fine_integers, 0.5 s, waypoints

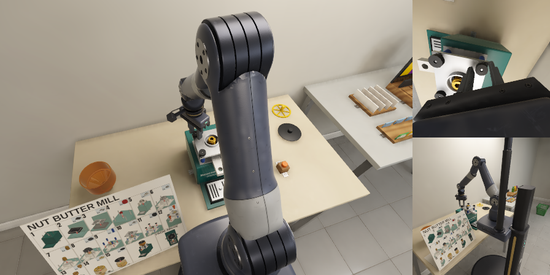R 502 23 222, 0 -1 -100, 88 48 0, 34. Base. Head -17 53. Camera 12 132 850, 58 -18 -80, -30 -96 0
50229,2276,22181,15956,27022,-121,3384,0,0,0,-3007,9186

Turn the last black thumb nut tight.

50310,2244,22188,-672,31457,-106,3384,-8,26,0,-3011,9185
